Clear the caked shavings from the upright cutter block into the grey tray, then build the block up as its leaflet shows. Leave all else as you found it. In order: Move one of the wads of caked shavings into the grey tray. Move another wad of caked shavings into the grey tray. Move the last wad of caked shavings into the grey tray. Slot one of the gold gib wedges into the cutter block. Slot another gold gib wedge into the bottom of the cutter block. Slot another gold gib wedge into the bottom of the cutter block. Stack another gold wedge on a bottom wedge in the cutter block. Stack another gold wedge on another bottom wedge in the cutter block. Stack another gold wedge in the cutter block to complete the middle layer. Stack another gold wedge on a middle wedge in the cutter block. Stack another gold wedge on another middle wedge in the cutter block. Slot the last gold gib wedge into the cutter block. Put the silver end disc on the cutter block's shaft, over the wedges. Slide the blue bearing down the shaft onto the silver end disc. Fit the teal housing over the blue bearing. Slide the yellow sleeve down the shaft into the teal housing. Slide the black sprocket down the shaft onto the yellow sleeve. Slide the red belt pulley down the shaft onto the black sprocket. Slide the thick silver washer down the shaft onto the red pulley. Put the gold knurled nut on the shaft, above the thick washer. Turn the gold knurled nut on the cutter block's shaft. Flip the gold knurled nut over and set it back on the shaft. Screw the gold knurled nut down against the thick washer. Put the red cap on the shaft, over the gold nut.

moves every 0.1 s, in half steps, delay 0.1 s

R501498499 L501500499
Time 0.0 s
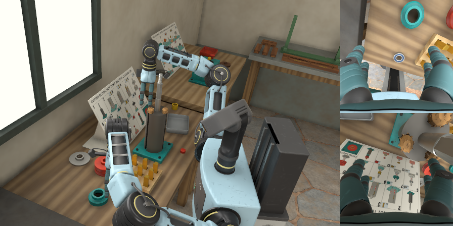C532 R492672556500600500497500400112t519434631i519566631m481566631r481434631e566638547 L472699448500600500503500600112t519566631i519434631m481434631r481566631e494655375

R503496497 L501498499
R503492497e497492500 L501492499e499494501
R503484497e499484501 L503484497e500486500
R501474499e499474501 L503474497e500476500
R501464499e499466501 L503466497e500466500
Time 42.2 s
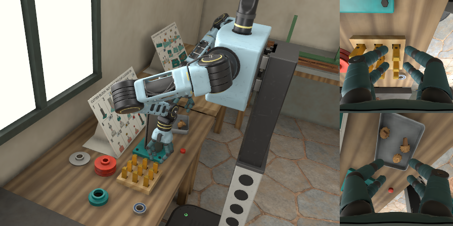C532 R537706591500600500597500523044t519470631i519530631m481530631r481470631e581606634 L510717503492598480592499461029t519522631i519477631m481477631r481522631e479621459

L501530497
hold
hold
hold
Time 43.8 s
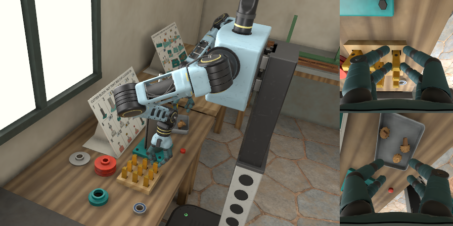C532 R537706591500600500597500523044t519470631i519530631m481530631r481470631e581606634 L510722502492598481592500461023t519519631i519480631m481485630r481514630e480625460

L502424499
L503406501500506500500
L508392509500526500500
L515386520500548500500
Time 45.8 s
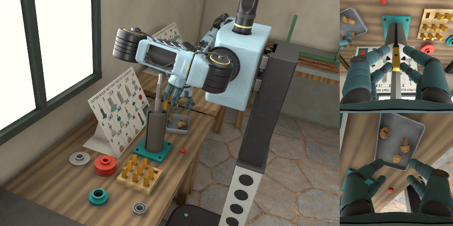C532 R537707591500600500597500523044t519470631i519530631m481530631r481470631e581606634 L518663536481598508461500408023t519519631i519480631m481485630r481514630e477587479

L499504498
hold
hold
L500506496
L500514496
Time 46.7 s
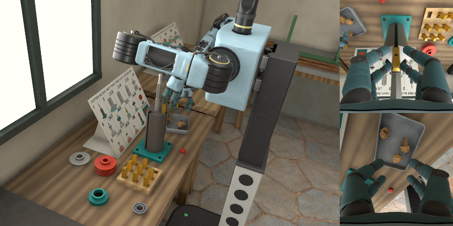C532 R537707591500600500597500523044t519470631i519530631m481530631r481470631e581606634 L517667536481598507461499408023t519519631i519480631m481485630r481514630e477590480

L501550497
L501552497
L503540497
hold
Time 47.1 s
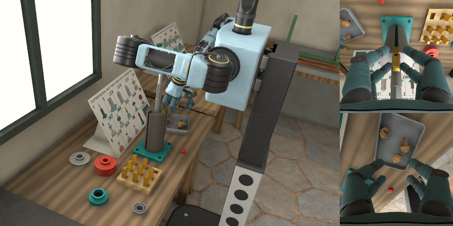C532 R537706591500600500597500523044t519470631i519530631m481530631r481470631e581606634 L517675537481598508461500408023t519519631i519480631m481485630r481514630e477594481

hold
hold
hold
Lm500512495r500488495
Lm500504499r500496499
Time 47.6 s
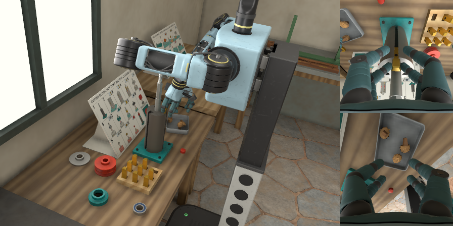C532 R537707591500600500597500523044t519470631i519530631m481530631r481470631e581606634 L517678536481598508461500408023t519519631i519480631m481485630r481514630e478595482

Lt500501500i500499500m500499500r500501500
L501496497t500504500i500496500m500497500r500503500
L507480495t500503500i500497500
L512464488500498500500m500497500r500504500
L514462477499488498500m500496501r500505501
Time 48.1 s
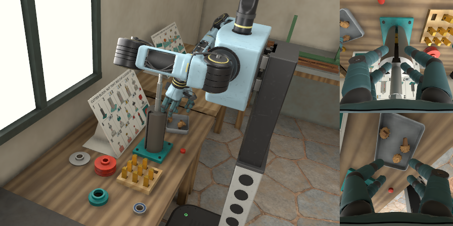C532 R537707591500600500597500523044t519470631i519530631m481530631r481470631e581606634 L517676536481598508461500408029t519522631i519478631m481483630r481517630e478595482

L507474460498476496500m500496501
L496498434500454494500r500503501
L482520412500432489500m500498500r500502500
L472544397503410486500
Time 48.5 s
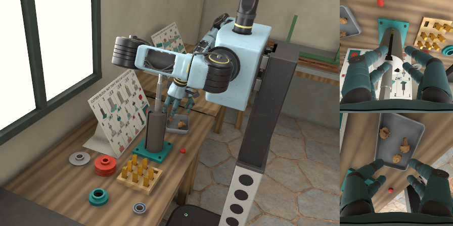C532 R537707591500600500597500523044t519470631i519530631m481530631r481470631e581606634 L518673531482598506471501404029t519522631i519477631m481479631r481521631e476593478

L462562395504398483500m500499500r500501500
L455582404506392482500
L450598417506390482500
L445610436506392484500
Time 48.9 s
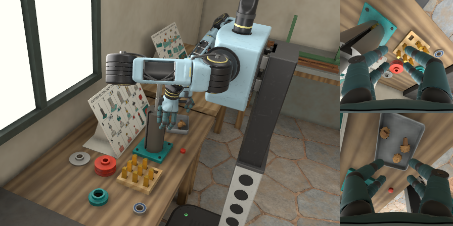C532 R537706591500600500597500523044t519470631i519530631m481530631r481470631e581606634 L512683514490600500530503405029t519522631i519477631m481478631r481522631e473599461

L444618454506394484500
L443622472507398486500
L445622484509406490500
L457614492508428492500
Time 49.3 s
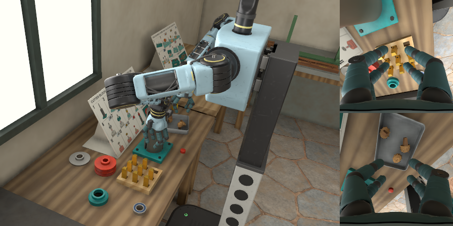C532 R537706591500600500597500523044t519470631i519530631m481530631r481470631e581606634 L503702508500600500578501437029t519522631i519477631m481478631r481522631e476610446

L474602496506454498500
L487580499
L496558500503490501500
L500534500
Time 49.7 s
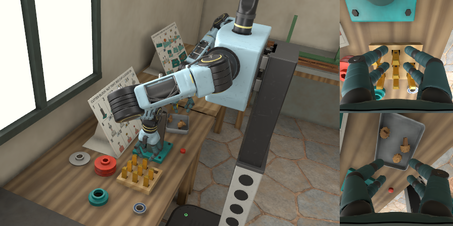C532 R537706591500600500597500523044t519470631i519530631m481530631r481470631e581606634 L499718507502600503592500460029t519522631i519477631m481478631r481522631e479619445

hold
hold
hold
hold
Lt500497500i500503500m500508500r500492500
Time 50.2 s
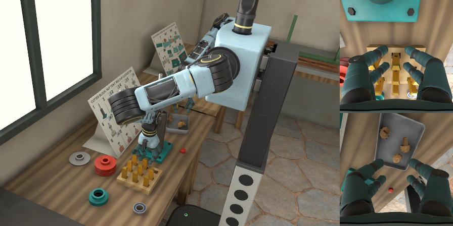C532 R537706591500600500597500523044t519470631i519530631m481530631r481470631e581606634 L498721507501600503592500461029t519522631i519477631m481478631r481522631e480621445

Lm500517494r500483494
L500500500m500517494r500483494
Lm500516493r500484493
Lm500516493r500484493
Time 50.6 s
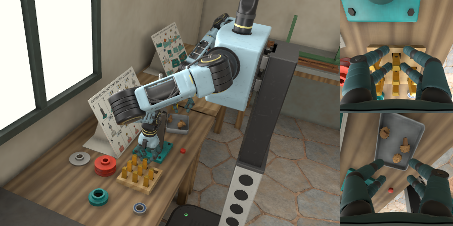C532 R537707591500600500597500523044t519470631i519530631m481530631r481470631e581606634 L498721507501600504592500461024t519520631i519480631m481485629r481515630e480621445

L502498499
hold
hold
hold
L502476499
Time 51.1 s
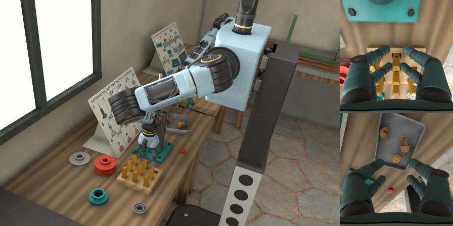C532 R537706591500600500597500523044t519470631i519530631m481530631r481470631e581606634 L498721507501600504592500461023t519520631i519480631m481485629r481515629e480622446

L502450499
L500422500
L496406502
L487402514497496499500
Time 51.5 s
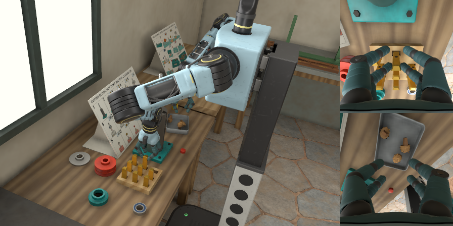C532 R537707591500600500597500523044t519470631i519530631m481530631r481470631e581606634 L498715507501600504592501461023t519520631i519480631m481485629r481515629e479619444

L470404528497490499500
L457402547497484497500
L445400560497480497500
L442398574495478498500
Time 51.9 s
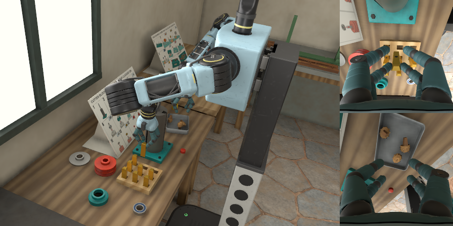C532 R537706591500600500597500523044t519470631i519530631m481530631r481470631e581606634 L495700511501600503594500465023t519520631i519480631m481485629r481515629e477611443

L444400582495476498500
L449404595496476500500
L457410605494474500500
L470418615494474500500
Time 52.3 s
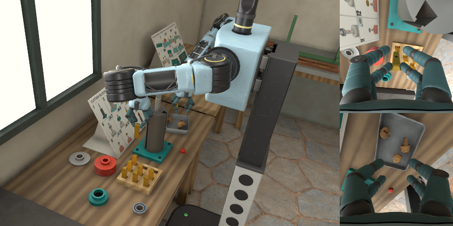C532 R537706591500600500597500523044t519470631i519530631m481530631r481470631e581606634 L485684523502600501597498477023t519520631i519480631m481485629r481515629e474605451

L483424620494472500500
L505428620494472500500
L524430614494472502500
R501498497 L554432597497474503500
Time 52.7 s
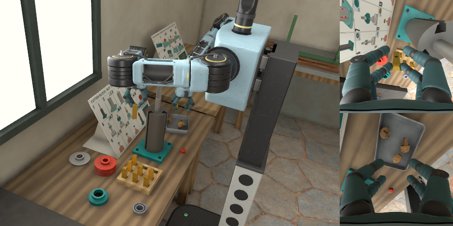C532 R537707591500600500597500523044t519470631i519530631m481530631r481470631e581606634 L481672542503600497600497492023t519520631i519480631m481485629r481515629e475602469

L578436578497476503500
L594444554500480504500
L598456532500482504500
L583476512
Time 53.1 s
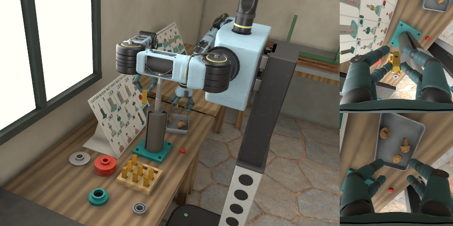C532 R537706591500600500597500523044t519470631i519530631m481530631r481470631e581606634 L491662556502600495600498506023t519520631i519480631m481485629r481515629e479598484

L562498498501492502500
L538518486
L520530481
L508524483500498500500
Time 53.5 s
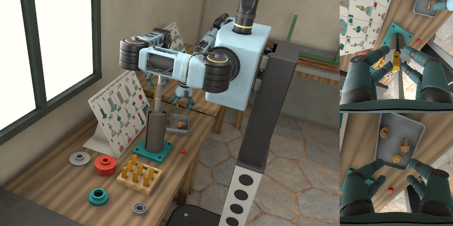C532 R537706591500600500597500523044t519470631i519530631m481530631r481470631e581606634 L502660558501600495599500511023t519520631i519480631m481485629r481515629e480597487

L503514488
hold
hold
hold
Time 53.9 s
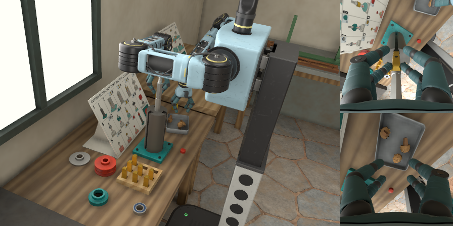C532 R537706591500600500597500523044t519470631i519530631m481530631r481470631e581606634 L503664556501600495599500512023t519520631i519480631m481485629r481515629e480599486

hold
L501504497
L501510497499500498500
L501516497
L500520496497498499500
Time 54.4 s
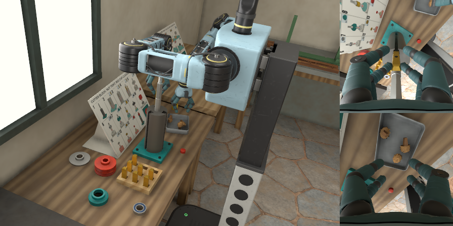C532 R537706591500600500597500523044t519470631i519530631m481530631r481470631e581606634 L503665556501600495599500512023t519520631i519480631m481485629r481515629e480599486

L501522493493500499500
L501526491488500498500
L501534493487500499500
L502542495487500499500
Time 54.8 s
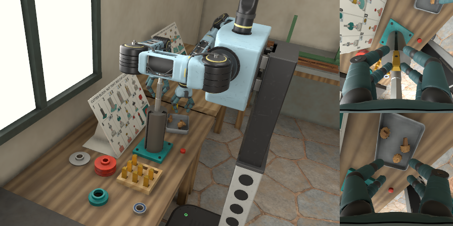C532 R537706591500600500597500523044t519470631i519530631m481530631r481470631e581606634 L503668555502600492599499512023t519520631i519480631m481485629r481515629e480601487

L502546495
L500544496494500500500
L500532496496500500500
hold
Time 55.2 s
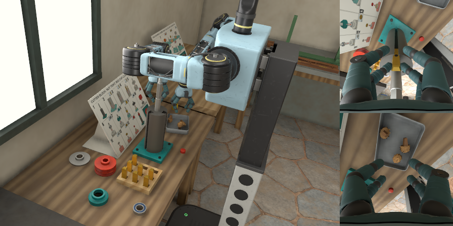C532 R537706591500600500597500522044t519470631i519530631m481530631r481470631e581606634 L503674555502599486599499513023t519520631i519480631m481485629r481515629e482604490

hold
hold
hold
L501500497m500512495r500488495
Lm500504499r500496499
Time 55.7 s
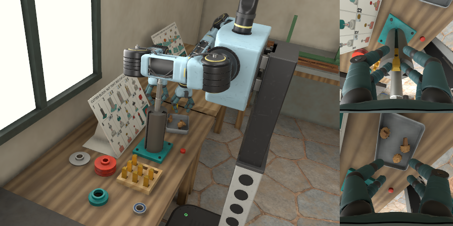C532 R537706591500600500597500523044t519470631i519530631m481530631r481470631e581606634 L503678555503599484599499512023t519520631i519480631m481485629r481515629e483605491

Lt500501500i500499500m500499500r500501500
L501496497t500503500i500497500m500497500r500503500
L500478504
L496462510m500496500r500504500
L484460513502502499500m500496501r500504501
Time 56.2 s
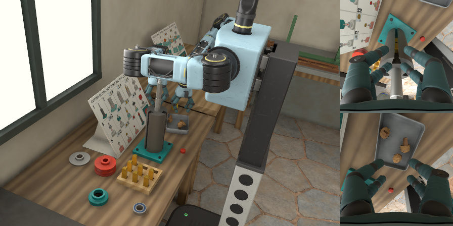C532 R537706591500600500597500523044t519470631i519530631m481530631r481470631e581606634 L503677555503599484599499512027t519522631i519478631m481483630r481517630e483605491

L465472510m500496501r500504501
L438492498503506497500m500497501r500503501
L413508485507512495500
L399522462511518495500m500498501
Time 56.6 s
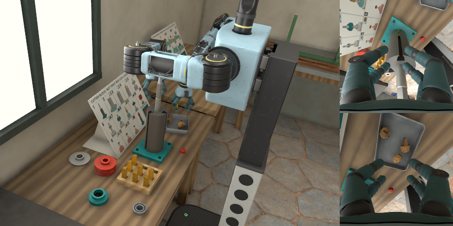C532 R537706591500600500597500523044t519470631i519530631m481530631r481470631e581606634 L499672557503599485599499511029t519522631i519477631m481479630r481521631e483603491

L401534440514522496500r500501500
L414544415514526498500
L434550395514528498500
L455556382514530498500
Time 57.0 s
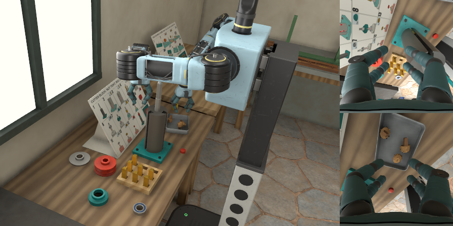C532 R537706591500600500597500523044t519470631i519530631m481530631r481470631e581606634 L483677550505599491600495500029t519522631i519477631m481478631r481522631e478604480

L475562378514530498500
L495572380514530498500
L509582388513528499500e502520393
L524592398513528499500e509524409
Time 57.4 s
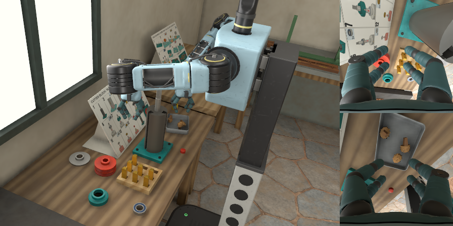C532 R537706591500600500597500523044t519470631i519530631m481530631r481470631e581606634 L477687532504600498598496483029t519522631i519477631m481477631r481522631e475607460

L536598411512526502500
L547600426510526502500
L552600439508524503500
L543594458505520502500
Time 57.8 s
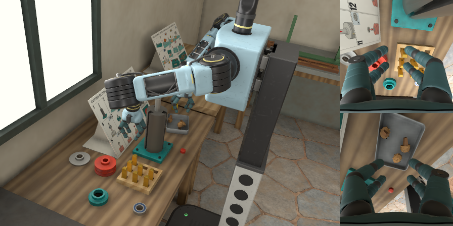C532 R537706591500600500597500523044t519470631i519530631m481530631r481470631e581606634 L481702517504600504595498469029t519522631i519477631m481477631r481522631e476612447

L530588474
L516572487501506502500
L508554494
L504532498
